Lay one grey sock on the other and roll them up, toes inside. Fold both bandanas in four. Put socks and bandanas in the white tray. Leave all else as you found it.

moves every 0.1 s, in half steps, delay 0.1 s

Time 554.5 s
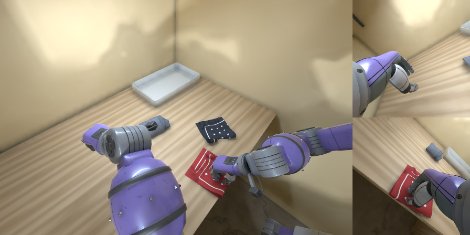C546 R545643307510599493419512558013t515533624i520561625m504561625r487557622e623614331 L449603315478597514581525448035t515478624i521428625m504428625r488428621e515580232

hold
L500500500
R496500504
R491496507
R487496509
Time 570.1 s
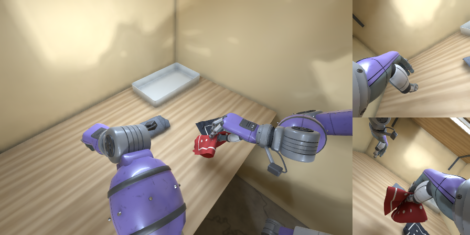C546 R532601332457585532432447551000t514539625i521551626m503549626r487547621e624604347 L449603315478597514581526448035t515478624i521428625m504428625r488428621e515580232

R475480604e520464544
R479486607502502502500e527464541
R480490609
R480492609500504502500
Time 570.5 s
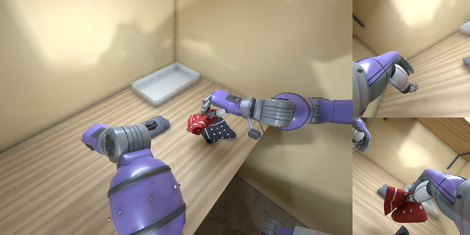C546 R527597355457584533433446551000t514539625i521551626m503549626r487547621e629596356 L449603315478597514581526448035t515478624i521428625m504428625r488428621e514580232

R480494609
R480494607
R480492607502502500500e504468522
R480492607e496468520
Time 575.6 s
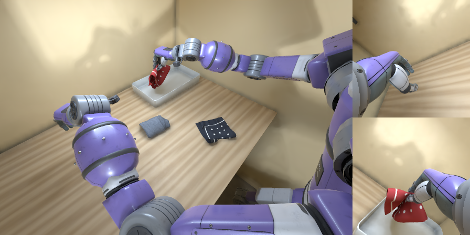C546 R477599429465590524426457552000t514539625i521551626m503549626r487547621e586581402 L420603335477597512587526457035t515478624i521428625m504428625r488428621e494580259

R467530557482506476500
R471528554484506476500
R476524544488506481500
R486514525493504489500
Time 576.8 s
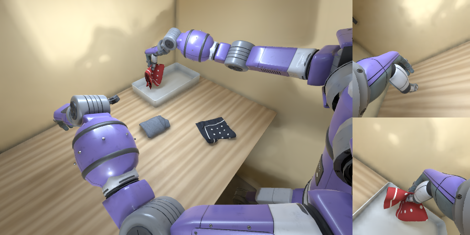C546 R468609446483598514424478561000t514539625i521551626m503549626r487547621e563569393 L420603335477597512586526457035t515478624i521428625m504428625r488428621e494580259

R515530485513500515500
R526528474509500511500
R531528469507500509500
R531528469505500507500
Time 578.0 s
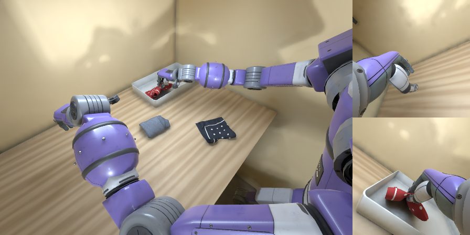C546 R481631433470592525428461557000t514539625i521551626m503549626r487547621e587592395 L420603335477597512587526457035t515478624i521428625m504428625r488428621e494580259

R498532502493500491500
R496532504493502489500
R496528504493500489500
R498518502
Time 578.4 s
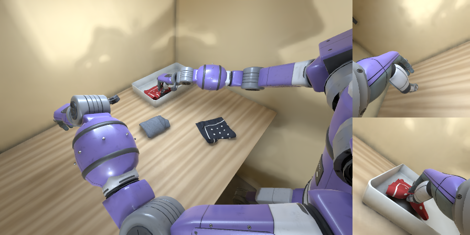C546 R480639433477595519425470559000t514539625i521551626m503549626r487547621e583591394 L420603335477597512587526457035t515478624i521428625m504428625r488428621e494580259

hold
hold
hold
hold
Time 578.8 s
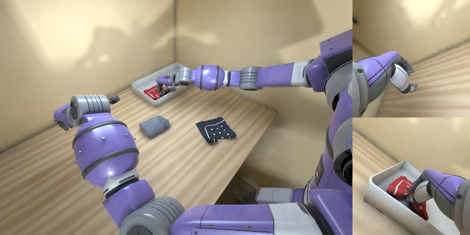C546 R480640434478596518425472559000t514539625i521551626m504549626r487547621e582591394 L420603335477597512587526457035t515478624i521428625m504428625r488428621e494580259

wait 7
Rt502514495i499492497m501496498r500501501
R500502498t501504497i500501499m500505499r500509501
Rt501493499i500512501m500514500r500513501
R500500498t501489500i499515501m500513500r500515500
Rt501488500i499513499m500512500r501510499
Ri500506499r500507499
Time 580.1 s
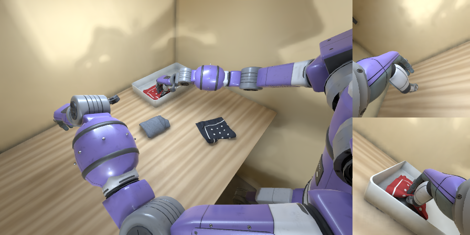C546 R480640433478596518425472559017t515531625i521563627m504562626r487562622e582591394 L420603335477597512587526457035t515478624i521428625m504428625r488428621e494580259

Rt500498500i500502499m500503500
R500498500498500498500
R502488496493500493500
R507476495487502487500t500498500i500502500m500502500r500503500
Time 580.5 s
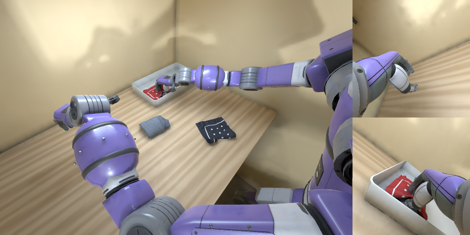C546 R481640433480596517424473560024t515527624i521567625m504567625r487567621e582590394 L420603335477597512587526457035t515478624i521428625m504428625r488428621e494580259

R509468493487500485500t500494500i500505500m500505500r500505500
R507464493489500487500t500495500
R505456494
R505448494t500498500i500502500m500502500r500502500e506478519
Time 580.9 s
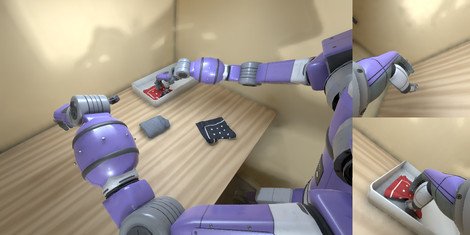C546 R482633431489599509423486562034t515523624i521571625m504571625r487572621e581585397 L420603335477597512587526457035t515478624i521428625m504428625r488428621e494580259

R507444489t500493500i500507500m500507500r500507500
R508442483500502500500t500488500i500512500m500512500r500512500
R508446477498504500500t500489500m500511500r500511500
R508454477498506500500i500506500
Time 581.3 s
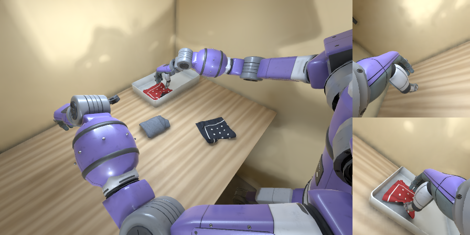C546 R484620428489599509424486563052t515514625i521581625m504581626r487581621e583582400 L420603335477597512586526457035t515478624i521428625m504428625r488428621e494580259

R503474486
R500492496
hold
hold
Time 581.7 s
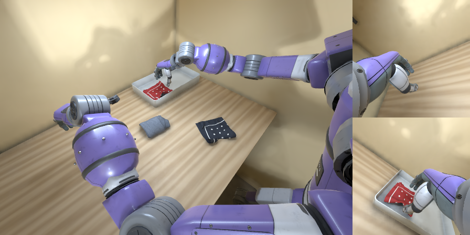C546 R485615426489599508425486565060t515509624i521584625m504585625r487585621e584581401 L420603335477597512587526457035t515478624i521428625m504428625r488428621e494580259

R495500469500504498500t500495500i500505500m500505500r500504500
R489500439498506496500t500490500i500510500m500510500r500510500
R485500416496508496500t500485500i500514500m500514500r501515500
R486500406494512495500t500484499i500513500m500516500r501515500
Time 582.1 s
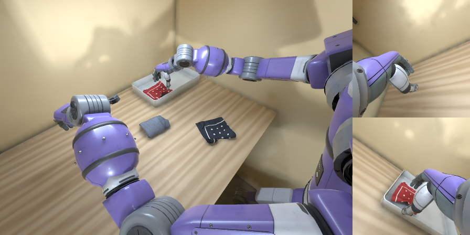C546 R483615414492599508427489568081t515499625i521595626m504595626r487595622e580583398 L420603335477597512587526457035t515478624i521428625m504428625r488428621e494580259

R485504402494512495500t500489498r500509500e460510470
R485508400495510493500i500506499m501506500r500506500
R485512400495510493500
R484520404494512495500t500499500
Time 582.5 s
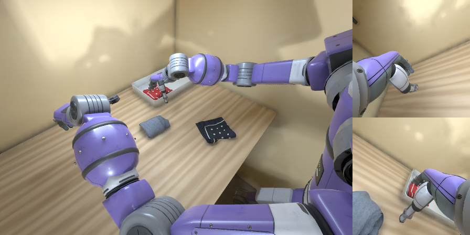C546 R480617392496600504433494574096t515489623i521604625m504606626r488607622e571586390 L420603335477597512587526457035t515478624i521428625m504428625r488428621e494580259

R484530406496512496500
R486536412497510494500
R489534425496508496500e470512457
R491526441496506498500
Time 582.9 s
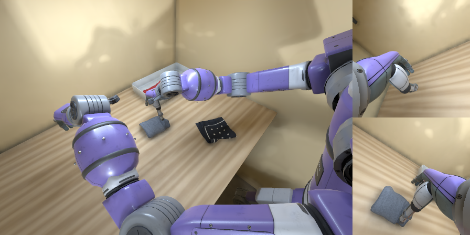C546 R477624373499600501439499580096t515488623i521604625m504606626r488607622e563590379 L420603335477597512587526457035t515478624i521428625m504428625r488428621e494580259

R497514470
R499504488
hold
hold
R500520504
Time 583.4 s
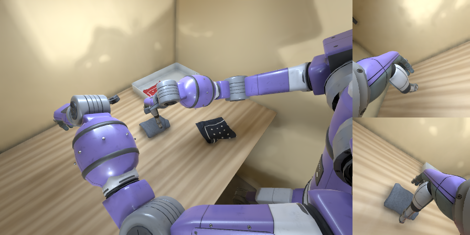C546 R477626369500600500440500580096t515488623i521604625m504606626r488607622e562591376 L420603335477597512586526457035t515478624i521428625m504428625r488428621e494580259

R499540506
R500546504
R498542502
R500538502
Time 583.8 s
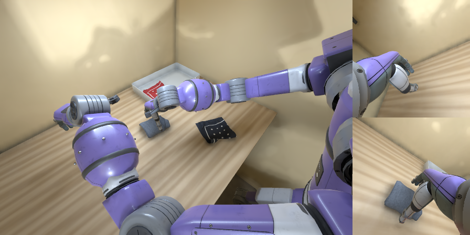C546 R477634370500600500440500580096t515488623i521604625m504606626r488607622e563594375 L420603335477597512587526457035t515478624i521428625m504428625r488428621e494580259

R500536502
R500532500
R500530500
R500518500
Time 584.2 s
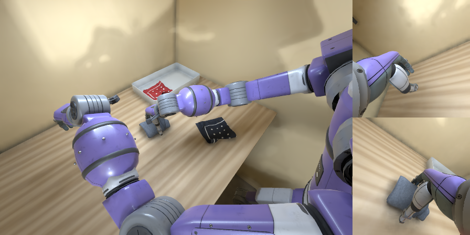C546 R477641370500600500440500580096t515488623i521604625m504606626r488607622e564596373 L420603335477597512587526457035t515478624i521428625m504428625r488428621e494580259

hold
hold
Rt500502501i500497501m500498500r500497500
Rt500508501i500492500m500492499r500492500
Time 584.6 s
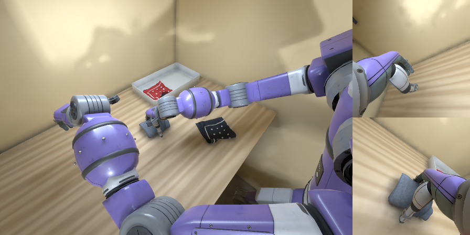C546 R477643370500600500440500580096t515488623i521604625m504606626r488607622e564597373 L420603335477597512587526457035t515478624i521428625m504428625r488428621e494580259

Rt500511501i500489500m500489499r500488500
Rt500513501i500490500m500489500r500488500
Ri500490500m500487501r500488500
Ri500488500m499488500r500488500
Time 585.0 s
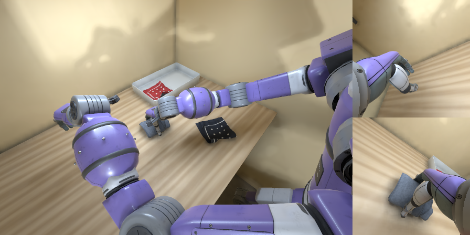C546 R477643370500600500440500580072t515503626i521589626m505591626r488591622e564597373 L420603335477597512587526457035t515478624i521428625m504428625r488428621e494580259

Rt500504499m499489500r500495500
Rt500508500i500496500m500495500r500495500
Rt500502500m501500500r500495500
Rt500503500i500496500m500498500r500491500
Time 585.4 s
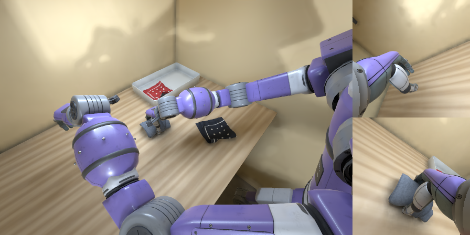C546 R477643370500600500440500580058t515508625i521581626m504582626r488582622e564597373 L420603335477597512587526457035t515478624i521428625m504428625r488428621e494580259

Rt500508499i500492499m500496499
Rt501513499i500490499m500494499
Rt501513499i500491499m500494499r500495500
Rt500508499i500493499m500493500r500493500
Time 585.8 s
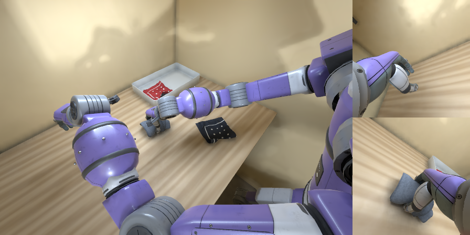C546 R477643370500600500440500580043t516517624i521572625m504577625r488575622e564597373 L420603335477597512587526457035t515478624i521428625m504428625r488428621e494580259

Rt500503500i500495500m500494500r500492500
Ri500496500m500495500r500493500
Rt500499500m500496500r500494500
Rr500495500
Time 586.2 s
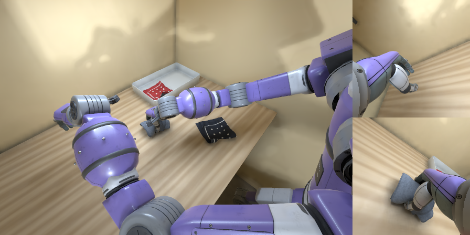C546 R477643370500600500440500580033t516520624i521567625m504569625r488565622e564597373 L420603335477597512587526457035t515478624i521428625m504428625r488428621e494580259

Ri500498500
hold
Rr500499500
Rm500499500r500499500
Rt499500500
hold
Rr500499500
R500496500
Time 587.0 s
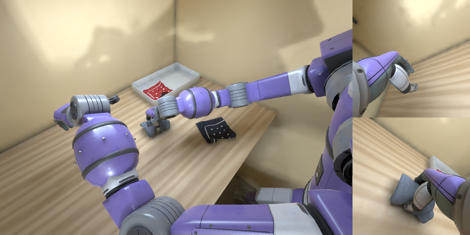C546 R477643370500600500440500580033t515518624i521566625m504567625r488562622e564597373 L420603335477597512587526457035t515478624i521428625m504428625r488428621e494580259

R500480502t500501500
R499462506e495484514
R497454506e493480515
R497450506
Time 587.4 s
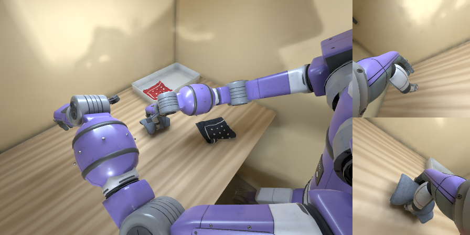C546 R477636371500600500440500580033t515518624i521565625m504567625r488561622e563594375 L420603335477597512586526457035t515478624i521428625m504428625r488428621e494580259

R497448508
R497450508
R497452508
R499456506
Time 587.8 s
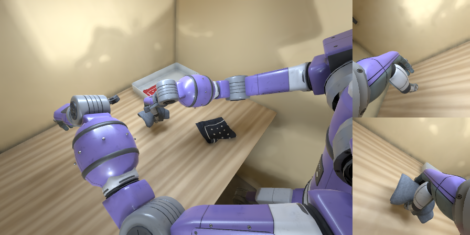C546 R476625372500600500440500580033t515518624i521565625m504567625r488561622e562590377 L420603335477597512587526457035t515478624i521428625m504428625r488428621e494580259

R500474502
hold
hold
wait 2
R497496536502498502500
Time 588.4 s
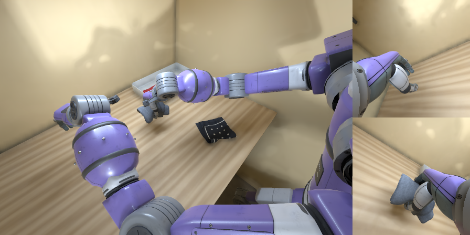C546 R476622373500600500440500580033t515518624i521565625m504567625r488561622e561589378 L420603335477597512587526457035t515478624i521428625m504428625r488428621e494580259

R495494574504496504500
R495492598506494505500e524480544
R495494606506494505500
R494492608505492507500
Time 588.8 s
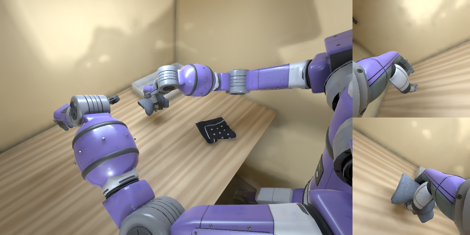C546 R475620389497600503438496578033t515518624i521565625m504567625r488561622e565585386 L420603335477597512586526457035t515478624i521428625m504428625r488428621e494580259

R494492608505492507500
R494492608505494507500
R494492608505494507500
R493490606508492505500
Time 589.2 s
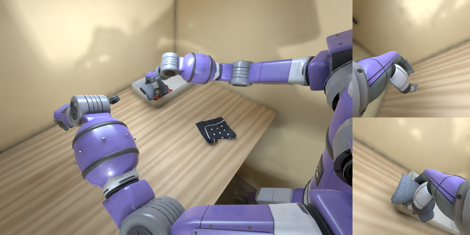C546 R473619413493600507434490574033t515518624i521565625m504567625r488561622e568581392 L420603335477597512586526457035t515478624i521428625m504428625r488428621e494580259

R493494604508492505500
R494506596507494507500
R495522582505494507500
R493540554
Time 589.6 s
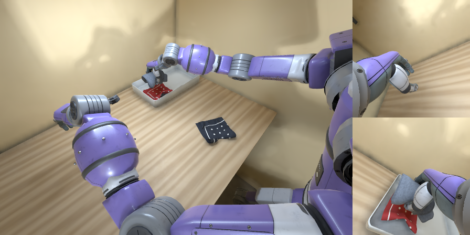C546 R471619435489599511430484570033t515519624i521565625m504567625r488561622e566576393 L420603335477597512587526457035t515478624i521428625m504428625r488428621e494580259

R494554526
R493560509
R496560502
R500548496
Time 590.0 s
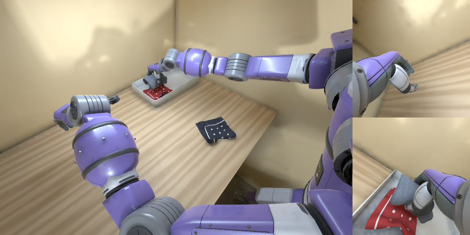C546 R470630441488599511430483569033t515519624i521565625m504567625r488561622e560576387 L420603335477597512587526457035t515478624i521428625m504428625r488428621e494580259

R505536494
R509530493
R509528491
R507518493
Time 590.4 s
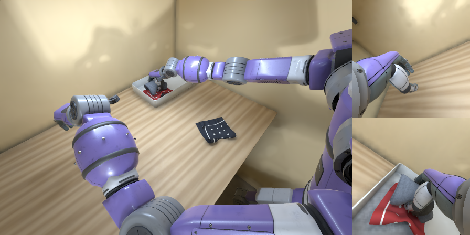C546 R471639440488599512430483569033t515519624i521565625m504567625r488561622e561580386 L420603335477597512586526457035t515478624i521428625m504428625r488428621e494580259

hold
hold
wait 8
R500498500
Rt500497501i500505502m500505502r499505501
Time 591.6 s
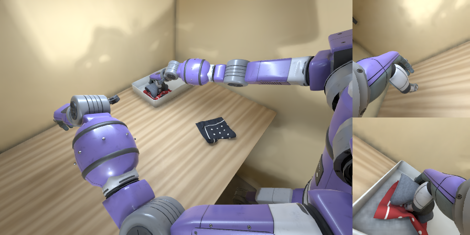C546 R472640439488599512430483569033t515519624i521565625m504567625r488561622e562580386 L420603335477597512587526457035t515478624i521428625m504428625r488428621e494580259

R502498500t500485502i500517503m500519503r499519503
R502496498t501479501i500531501m500527502r500533501
Rt500479499i500529499m500527499r501528500
R500498500t500487498i500518497m500517497
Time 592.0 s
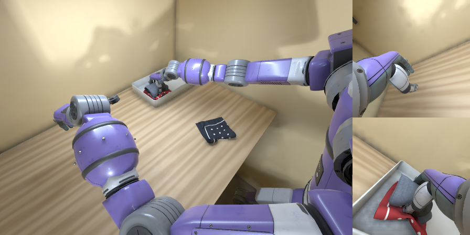C546 R472639439488599512430483569075t515501626i521591628m504590628r487587625e563581387 L420603335477597512587526457035t515478624i521428625m504428625r488428621e494580259

R500498500r500511497
Rm500503499
hold
hold
